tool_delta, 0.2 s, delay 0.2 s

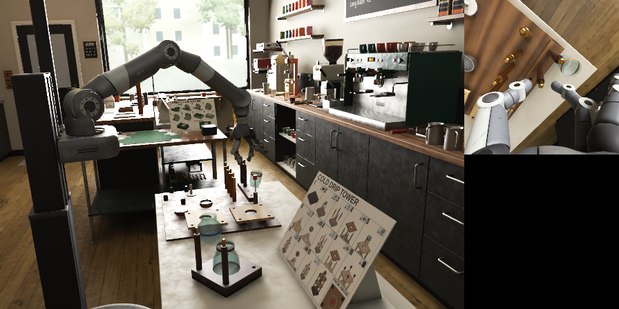R 39 477 1792, 3 100 3, 71 -4 70, 37, tips 0 -32 176, 30 125 157, 0 29 178, -30 125 157. Base. Camera 1427, -1 25 97, 100 4 0

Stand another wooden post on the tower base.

R501499528500500500488t500507500i500500500m500493500r500500500 B500500500
